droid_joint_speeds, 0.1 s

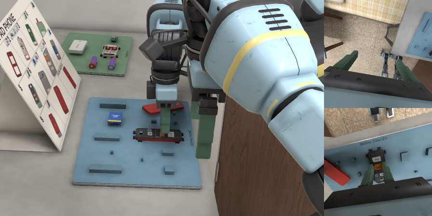R joints 130 39 -105 123 -86 79 -99, 408 -145 841, -5 0 -100, -2 100 0, 25. L joints 145 63 -77 119 118 -113 63, 382 300 1076, 0 0 -100, 0 -100 0, 110. Torso joints 341. Base. Camera 479 1017 1467, -5 -89 -45, -100 2 6

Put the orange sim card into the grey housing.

[-0.08, 0.05, -0.01, -0.02, -0.07, -0.10, -0.07, 0.79, 0.00, 0.00, 0.00, 0.00, 0.00, 0.00, 0.00, 0.00, 0.000, 0.000, 0.000, 0.00]
